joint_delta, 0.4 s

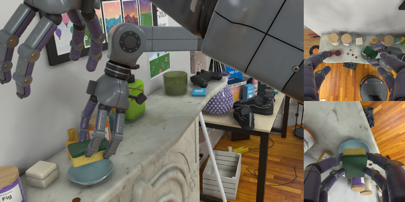R joints 69 -17 -57 39 -130 72 81, 702 325 82, 24 33 -91, -83 56 -1, 47, tips 22 -32 176, 22 34 176, -22 33 177, -22 -33 176. L joints 51 74 -23 95 -104 94 -78, 647 450 311, 44 0 -90, 0 -100 0, 132, tips 22 76 176, 22 -75 176, -22 -75 176, -22 75 176. Torso joints 879. Camera 251 774 417, 49 -80 -35, -86 -50 -7

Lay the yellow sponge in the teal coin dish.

R501494500491498493498485t500504500i500495500m500496499r500503499 L501499499499499501500501t500500500i500500500m500499500r500500500
